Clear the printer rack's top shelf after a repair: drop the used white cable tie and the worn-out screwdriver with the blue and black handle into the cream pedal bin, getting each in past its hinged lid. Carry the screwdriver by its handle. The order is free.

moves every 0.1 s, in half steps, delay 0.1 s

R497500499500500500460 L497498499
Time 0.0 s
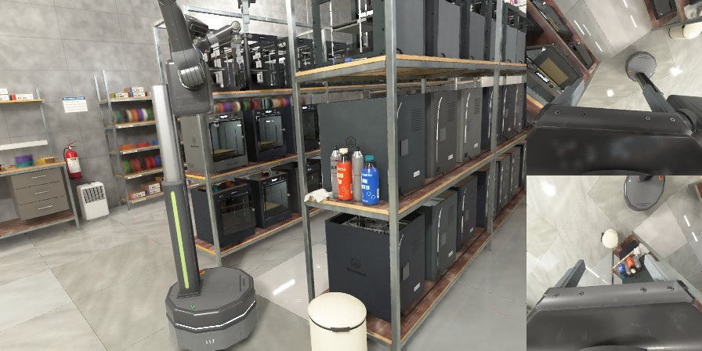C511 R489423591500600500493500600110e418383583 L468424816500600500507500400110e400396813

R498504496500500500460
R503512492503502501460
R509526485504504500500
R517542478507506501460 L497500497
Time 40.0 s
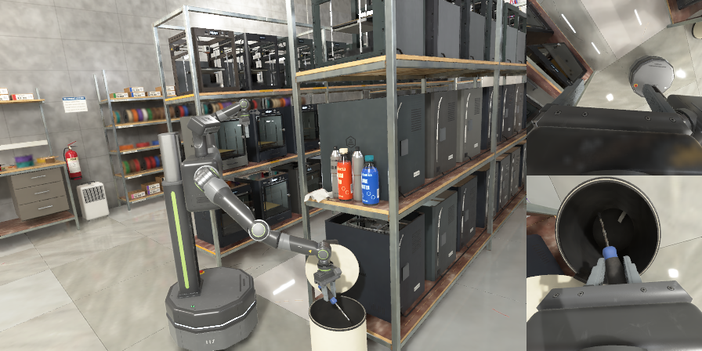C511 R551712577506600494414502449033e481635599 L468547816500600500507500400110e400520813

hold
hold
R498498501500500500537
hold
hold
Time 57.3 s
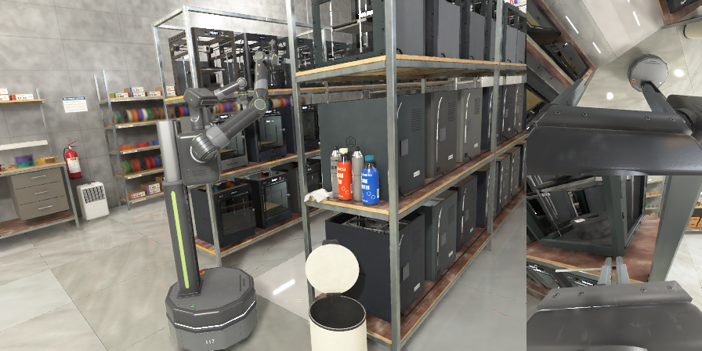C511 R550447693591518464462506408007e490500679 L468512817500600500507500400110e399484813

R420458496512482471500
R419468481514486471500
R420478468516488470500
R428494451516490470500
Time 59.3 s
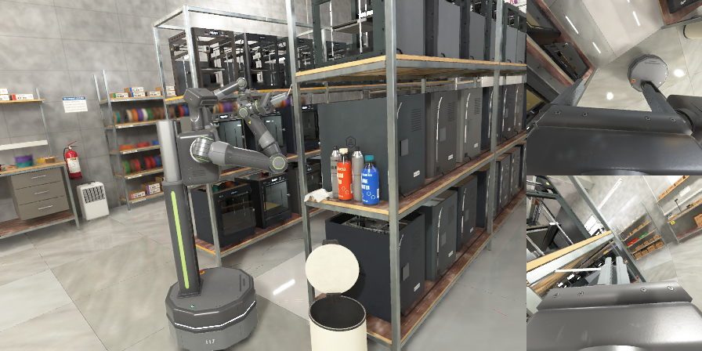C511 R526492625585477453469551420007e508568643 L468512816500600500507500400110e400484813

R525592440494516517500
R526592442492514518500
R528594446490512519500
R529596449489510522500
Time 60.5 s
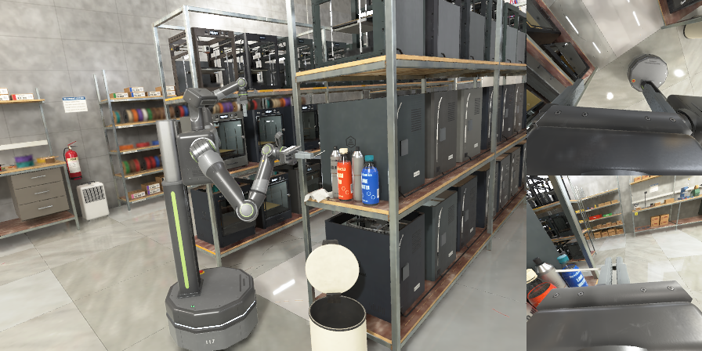C511 R545558594578508438437510423007e469612604 L468512816500600500507500400110e400485813

R515604462498500527500
R511606463500498526500
R508606462500498526500
R506606463501498528500
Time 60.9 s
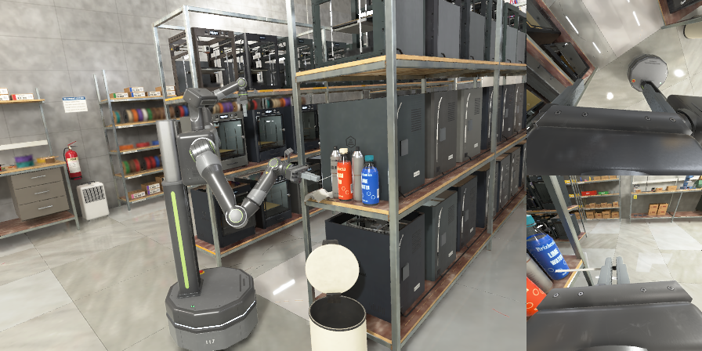C511 R549582585575523438437495422007e457616597 L468512816500600500507500400110e400485813

R503606464501498528500
R500606463502498527500
R500606463502498527500
R498606464502496527500
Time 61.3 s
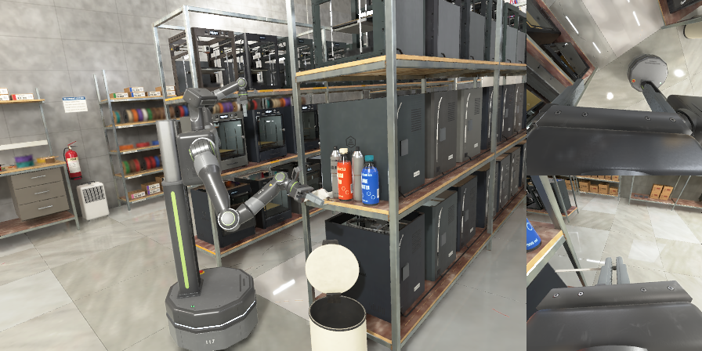C511 R550606577569538439440483422007e449617593 L468512816500600500507500400110e400485813

R496606465504494526500
R495606465504494526500
R495606465503494529500
R496604465505492528500
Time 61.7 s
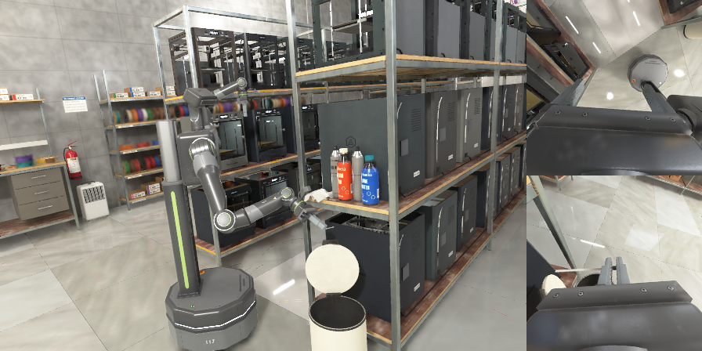C511 R549630569562554443448473419007e445617591 L468512816500600500507500400110e400484813

R499598466505490528500
R499586470503490524500
R499568477504492520500
R500546485503494514500
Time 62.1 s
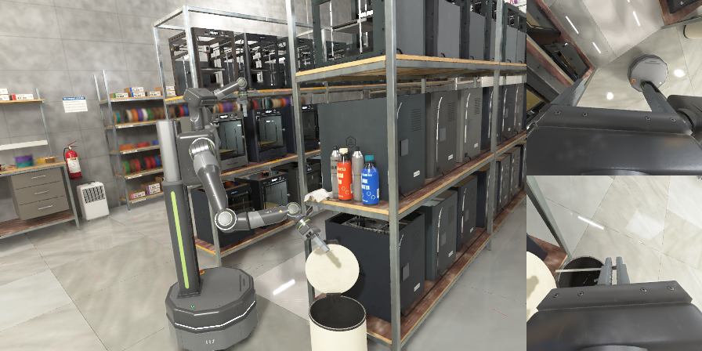C511 R549652562553567448460466415007e447616590 L468512816500600500507500400110e400484813

R501528491501496508500
R498514494500498504500
hold
hold
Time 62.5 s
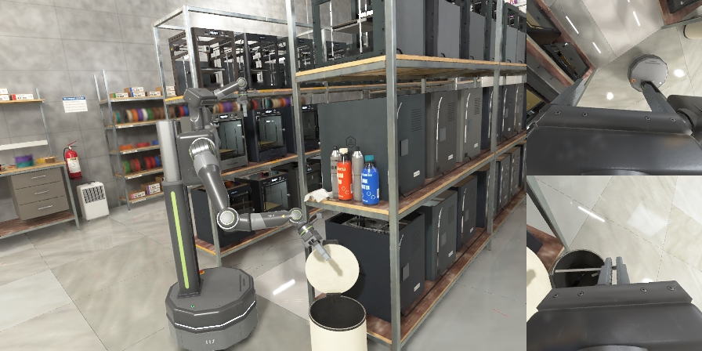C511 R550657560551570450464465414007e449615590 L468512816500600500507500400110e400485813

hold
hold
R501498502
R502498504
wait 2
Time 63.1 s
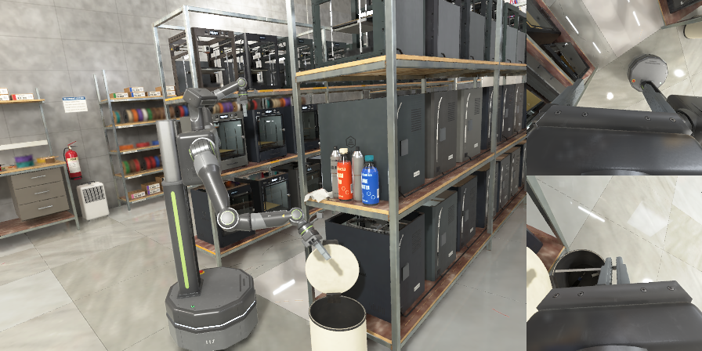C511 R550657561551570450464464414007e449615590 L468512816500600500507500400110e400485813

hold
R500500500 L497502499
R500508500e503510501 L497510499e501508497
R498518501e502520499 L497518499e503516497
R498526501e502528499 L497526499e503524497
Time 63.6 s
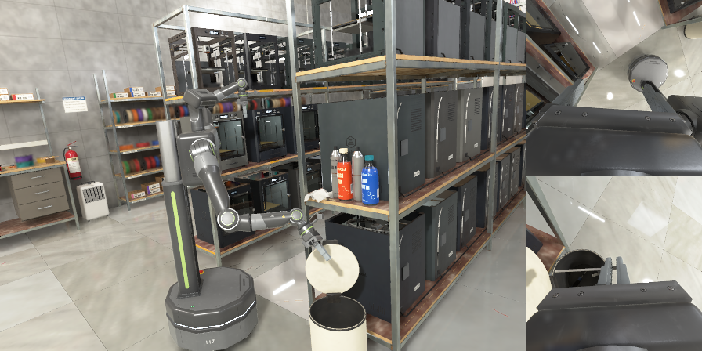C511 R550659561551570450464465414007e449616590 L468514816500600500507500400110e400486813

R499534498e502534499 L497534499e502532499
R499542498e503540501 L496542500e501542502
R498548501e502542504 L496550500e502548506
R498546501e502542504 L497548499e502544504
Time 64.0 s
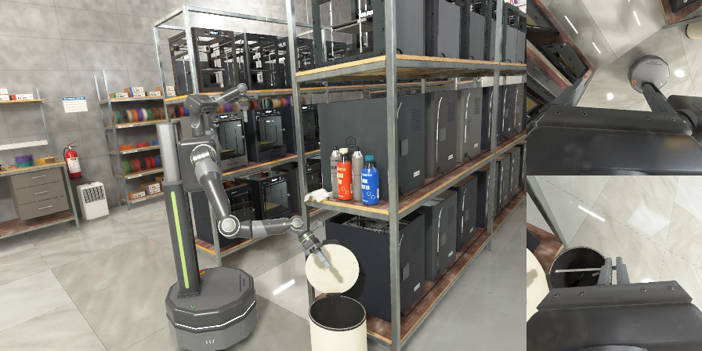C511 R550668561551571450464465414007e449624590 L468523816500600500507500400110e400494814

R498540501e503540501 L498540501e502538499
R500538500e503538501 L497536499e503536497
R500540500e503538501 L497538499e501536497
R498536501e502538499 L497538499e503536497
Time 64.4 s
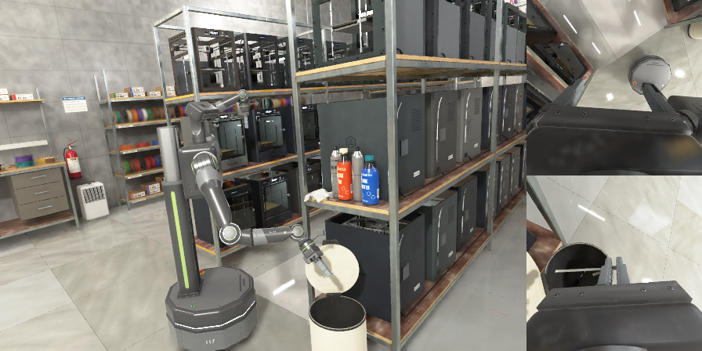C511 R550677561551570450464464414007e449633591 L468532816500600500507500400110e400504814

R497536499e502538499 L497538499e501536497
R499538498e502538499 L496536500e501536497
R500536500e502538499 L496536500e502534495
R500538500e502540499 L497538499e503536497
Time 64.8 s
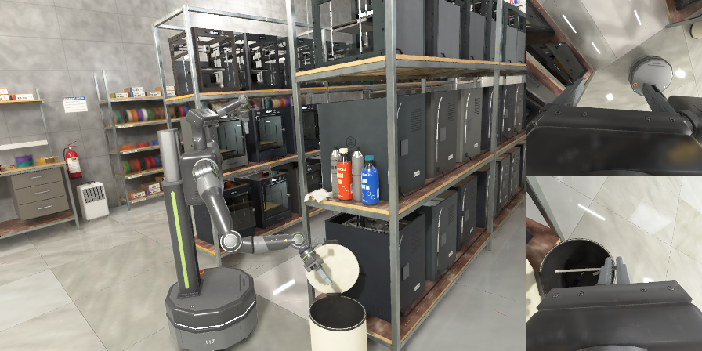C511 R550686561551570450464465414007e449642591 L468541816500600500507500400110e400512815

R497538499e502540499 L497538499e503536497
R498540501e502540499 L497540499e502538499
R500538500e502540499 L497538499e503536497
R500538500e502540499 L498540501e503536497
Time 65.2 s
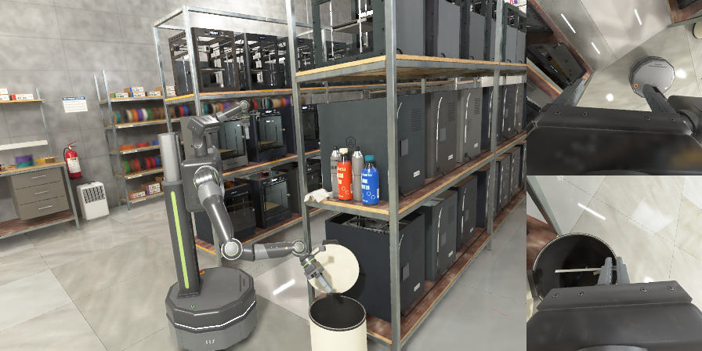C511 R550695561551571450464465414007e449651591 L468550816500600500507500400110e400521814

R499540498e502540499 L497540499e501538497
R497540499e502540499 L497540499e502538499
R498538501e502540499 L497538499e501536497
R498540501e503540501 L497540499e502538499
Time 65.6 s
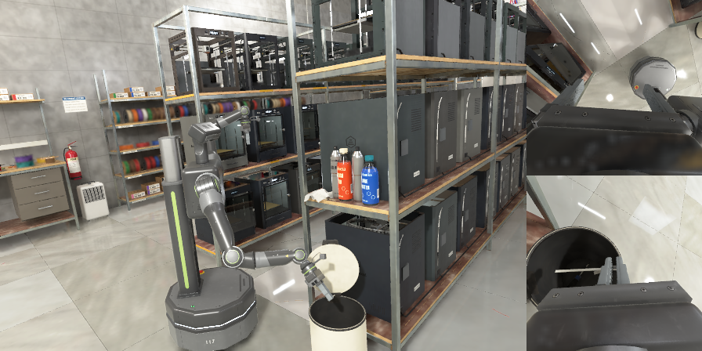C511 R550704561551570450464465414007e449660591 L468559816500600500507500400110e400530814

R500538500e503538501 L497538499e501536497
R500536500e502538499 L498536501e503536497
R500536500e502538499 L498536501e503536497
R498538501e502538499 L497538499e501536497
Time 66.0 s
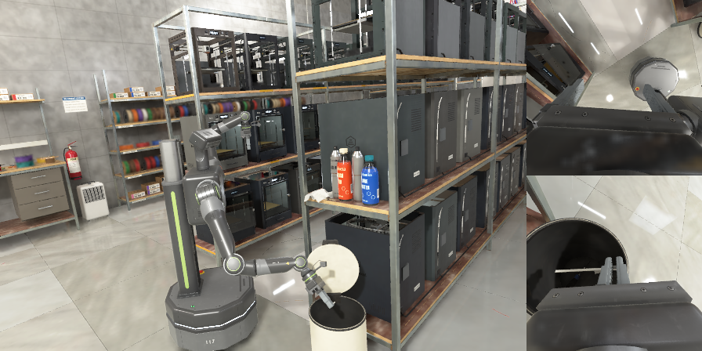C511 R550713561551570450464465414007e449669591 L468568816500600500507500400110e400539814

R498536501e502538499 L497538499e501536497
R499532498e501538497 L497532499e501530493
R499524498e502534495 L497522499e503522486
R500512500e501520497 L497512499e503512490
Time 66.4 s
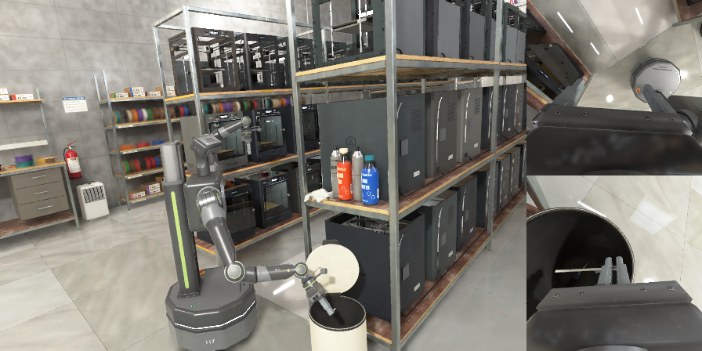C511 R550721561551571450464465414007e449678591 L468576816500600500507500400110e400547814

R498504501 L497506499
hold
hold
hold
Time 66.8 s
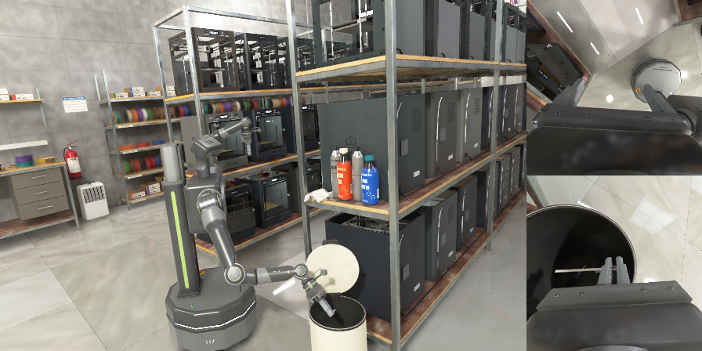C511 R550722561551570450464464414007e449680590 L468577816500600500507500400110e400549813

hold
R500500500500500500540
R500500500500500500540
R500498500500500500540
R499498498500500500540
R499498498500500500540
R500500500500500500540
R500500500502500499540
R498500501502500499540
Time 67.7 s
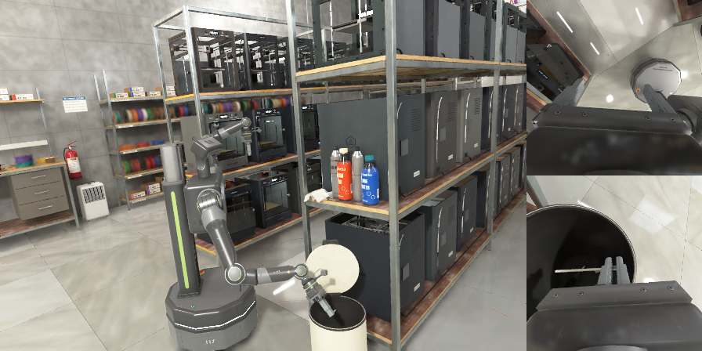C511 R550722561550571450464464414007e449680590 L468577816500600500507500400110e400549813

R497498499500500500540
R498498501500500500527
hold
R500500500
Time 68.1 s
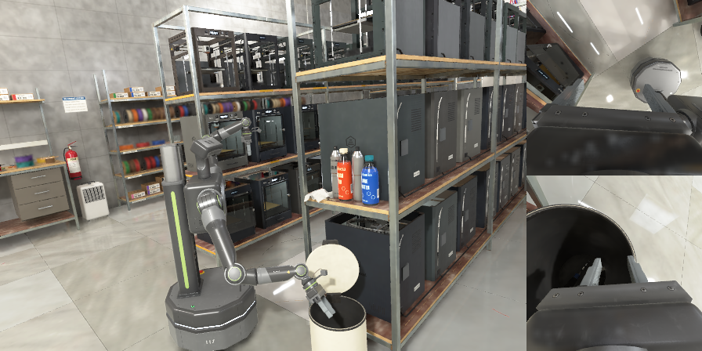C511 R550722561550571451464465413047e449680590 L468577816500600500507500400110e400549813

hold
hold
hold
hold
R499484507503498497500
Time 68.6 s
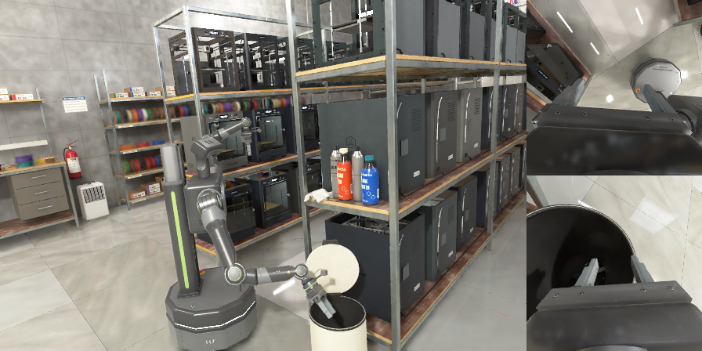C511 R550722561550571451464465413060e449680590 L468577816500600500507500400110e400549813

R500466517509496494500
R501440528513494490500
R499420539519492488500
R499406546521488487500
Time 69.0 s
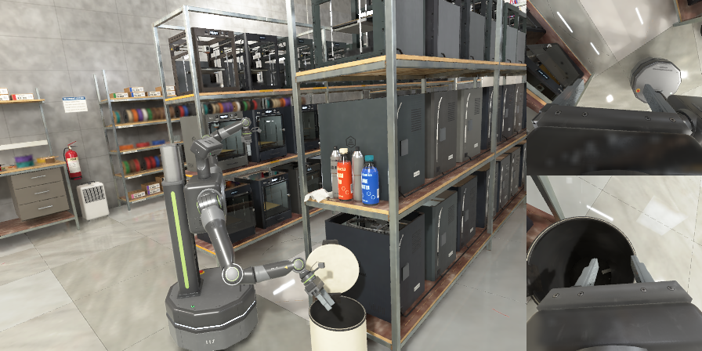C511 R550712566556571458466474410060e447679587 L468577816500600500507500400110e400549813

R500400548521486487500
R499398546520484490500
R497398546519482492500
R496398549517480493500
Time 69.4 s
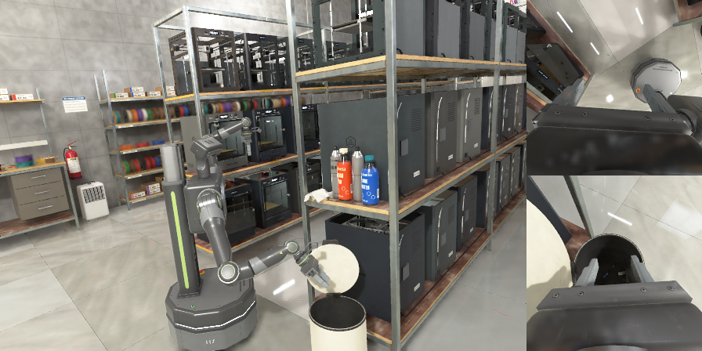C511 R550690576566571476475490404060e445672577 L468577816500600500507500400110e400549813

R496398549515478494500
R496400554514476497500
R496404560514476497500
R501416571516474496500
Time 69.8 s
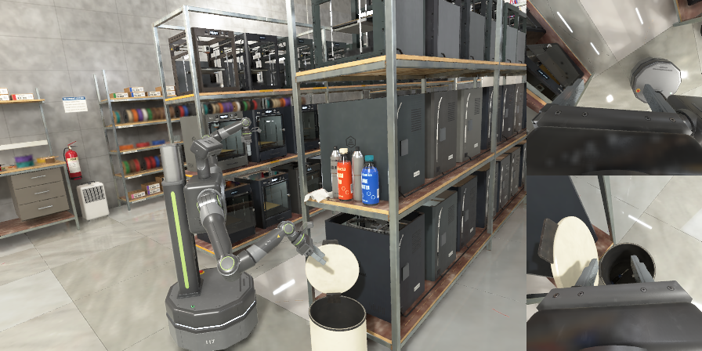C511 R549668588571570495492502400060e447659566 L468577816500600500507500400110e400549813

R507434581517472495500
R512464588517474493500
R516490586515476494500
R519510563511482495500
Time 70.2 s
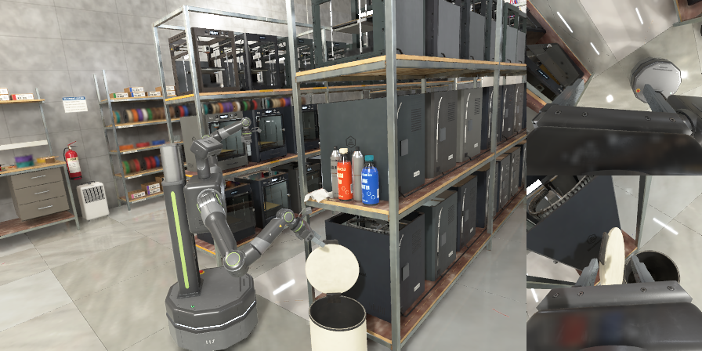C511 R551657607572567518512514402060e454656566 L468577816500600500507500400110e400549813

R520524533507492497500
R518526501506500498500
R512520476507504497500
R502512452512508497500
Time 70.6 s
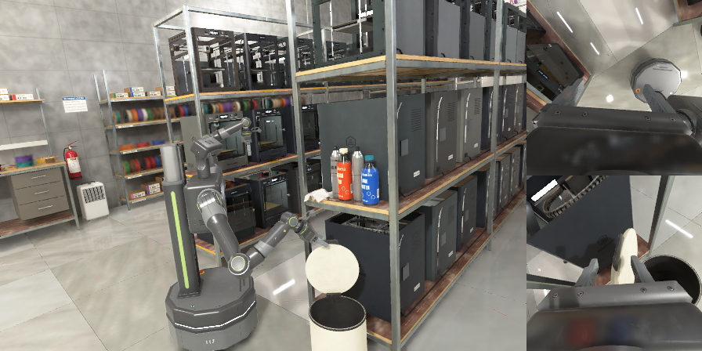C511 R556662612573564525517519403060e458663574 L468577816500600500507500400110e400549813

R494506433516512496500
R492504423519514494500
R494510421520516496500
R494516421520518496500
